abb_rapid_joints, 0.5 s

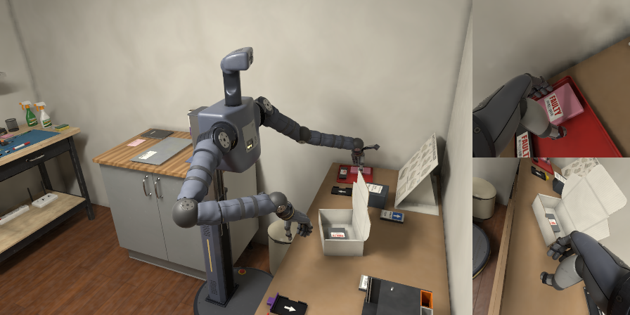R joints 23 70 -44 124 77 -50 -22, 388 -218 955, -1 0 -100, 45 89 -1, 35, tips 15 22 125, 21 72 125, 4 72 126, -12 72 121, -28 75 109. L joints 33 43 -13 41 7 -65 86, 508 693 832, 10 2 -100, 11 -99 0, 80, tips 15 1 124, 21 -94 125, 4 -94 125, -12 -94 121, -28 -95 107. Torso joints 797. Base. Camera 730 -1289 1789, -43 81 -41, 89 44 -7
T_ROB_R: MoveAbsJ [23.2,70.0,-44.5,124.1,77.1,-50.1,-22.0], vmax, fine, tool0;
T_ROB_R: g_MoveTo 34.5;
T_ROB_R: Set_thumb [15.2,22.2,124.6];
T_ROB_R: Set_index [20.8,71.6,125.2];
T_ROB_R: Set_middle [4.1,71.7,125.8];
T_ROB_R: Set_ring [-12.3,72.4,121.5];
T_ROB_R: Set_little [-27.6,74.7,109.2];
T_ROB_L: MoveAbsJ [32.7,43.0,-13.1,40.8,6.7,-65.1,86.2], vmax, fine, tool0;
T_ROB_L: g_MoveTo 79.5;
T_ROB_L: Set_thumb [14.8,0.7,124.0];
T_ROB_L: Set_index [21.1,-93.6,125.3];
T_ROB_L: Set_middle [4.1,-94.1,125.3];
T_ROB_L: Set_ring [-12.3,-94.4,121.3];
T_ROB_L: Set_little [-27.9,-95.4,106.9];
Set_torso [797.5];
Set_base [0.0,0.0,0.0];

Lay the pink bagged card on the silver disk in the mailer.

T_ROB_R: g_MoveTo 34.6;
T_ROB_R: Set_thumb [15.3,22.1,124.6];
T_ROB_R: Set_index [20.8,71.7,125.2];
T_ROB_R: Set_ring [-12.3,72.2,121.4];
T_ROB_R: Set_little [-27.7,74.0,109.2];
T_ROB_L: MoveAbsJ [33.5,42.0,-13.5,38.0,5.9,-63.0,86.6], vmax, fine, tool0;
T_ROB_L: g_MoveTo 68.3;
T_ROB_L: Set_thumb [14.8,-6.3,124.0];
T_ROB_L: Set_index [21.2,-87.7,125.2];
T_ROB_L: Set_middle [4.1,-89.2,125.3];
T_ROB_L: Set_ring [-12.4,-88.4,121.3];
T_ROB_L: Set_little [-27.9,-92.4,107.9];
Set_base [0.1,0.0,0.0];
